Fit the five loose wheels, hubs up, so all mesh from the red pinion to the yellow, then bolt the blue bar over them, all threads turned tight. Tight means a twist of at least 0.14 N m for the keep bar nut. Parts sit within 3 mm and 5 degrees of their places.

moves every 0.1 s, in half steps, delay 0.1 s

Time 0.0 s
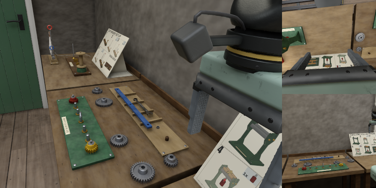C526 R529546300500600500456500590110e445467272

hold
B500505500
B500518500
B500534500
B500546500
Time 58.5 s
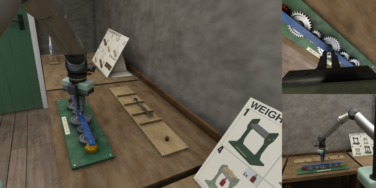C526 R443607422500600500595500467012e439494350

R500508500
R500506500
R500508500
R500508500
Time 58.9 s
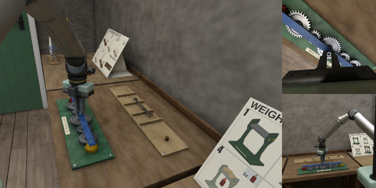C526 R443609423500600500594500467012e440495351

R500508500
hold
R500504500
hold
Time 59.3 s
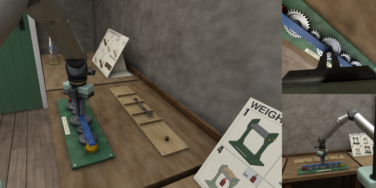C526 R443610422500600500594500467012e440496351

hold
hold
R500502500500546500500
R500502500500592500500
R500502500500608500500
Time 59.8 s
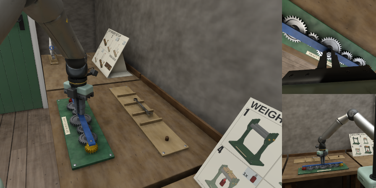C526 R443610422500600500584500446012e439496351

R500502500500610500500e459498509
R500502500500610500500
R500502500500610500500
R500502500500610500500
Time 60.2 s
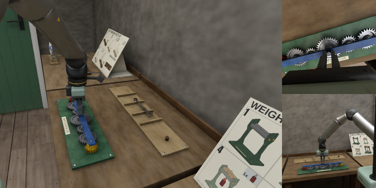C526 R443610423500600500517500401012e431495353

R500502500500608500500e459504509
R500502500500608500500
R500502500500610500500
R500502500500610500500
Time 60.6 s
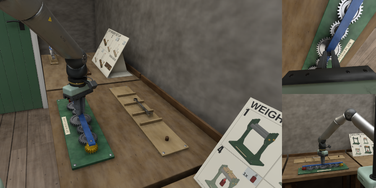C526 R443610423500600500438500421012e423496354

R500502500500608500500
R500502500500608500500e461512510
R500502500500608500500
R500502500500608500500
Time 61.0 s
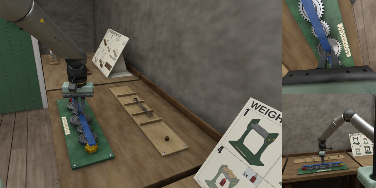C526 R443610423500600500400500492012e415497356

R500502500499610502500e461516510
R500502500499610502500
R500502500500608500500
R500502500500608500500
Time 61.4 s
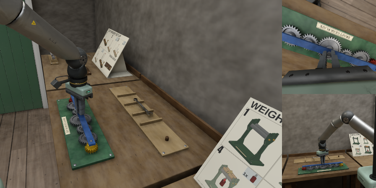C526 R443610423500600500427500569012e407500357

R500502500500610500500e463522511
R500502500500610500500
R500502500500610500500
R500502500500608500500e466528509
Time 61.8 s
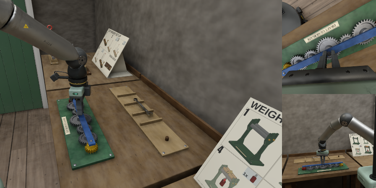C526 R443610423500600500502500600012e399504359

R500502500500608500500
R500502500500608500500
R500502500500610500500e469530511
R500502500500610500500
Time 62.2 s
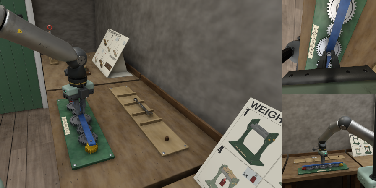C526 R443610422500600500575500566012e392510361

R500502500500610500500
R500502500500608500500e473532508
R500502500500608500500
R500502500500610500500
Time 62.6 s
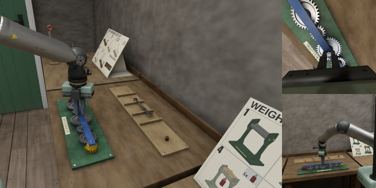C526 R443610422500600500599500489012e385516362

R500502500500602500500
R500502500500564500500e485522505
hold
hold
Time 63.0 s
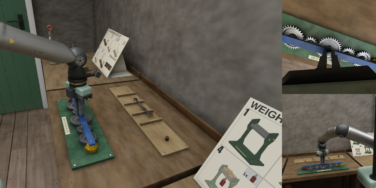C526 R443610422500600500576500435012e381521363

hold
R500502500500500500510
R500502500500500500509
hold
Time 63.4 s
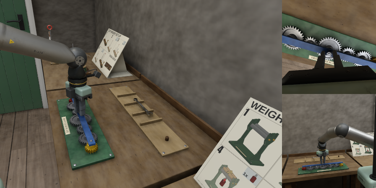C526 R443611422500600500576500435021e381522363

hold
R502500501500476500500
R500500500500434500500
R500498500500406500500
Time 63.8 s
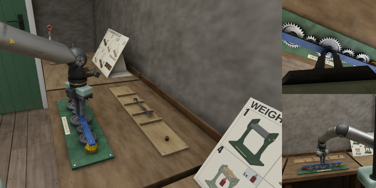C526 R443611423500600500585500447021e382521363

R500498500500398500500e519476495
R499498502500398500500
R500498500500398500500
R500498500500396500500
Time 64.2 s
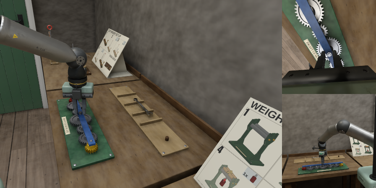C526 R443610423500600500598500520021e386515362

R500498500500396500500e525476493
R500498500500398500500
R500500500500398500500
R500500500500398500500
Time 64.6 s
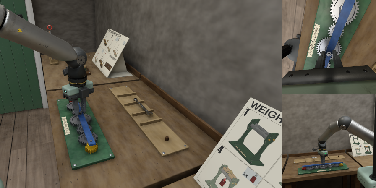C526 R443610423500600500555500584021e392509361

R500500500500396500500e528480495
R500500500500396500500
R500500500500398500500
R500500500500398500500
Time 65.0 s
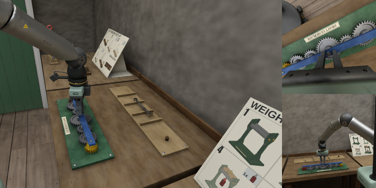C526 R443610423500600500479500598021e399504359

R500500500500396500500e530484495
R500500500500396500500
R500500500500398500500
R501500498498398499500
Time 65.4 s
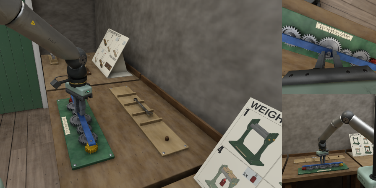C526 R443610423500600500411500546021e408499357

R500500500498398499500e531490493
R499498502500398500500
R500500500500396500500
R501500498500396500500e531492493
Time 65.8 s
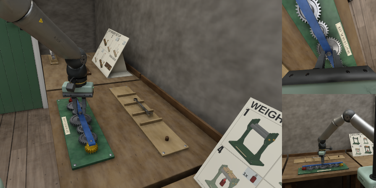C526 R443610423500600500402500479021e414498356

R500500500500398500500
R500500500500398500500
R500500500500398500500
R500500500500398500500e530496495
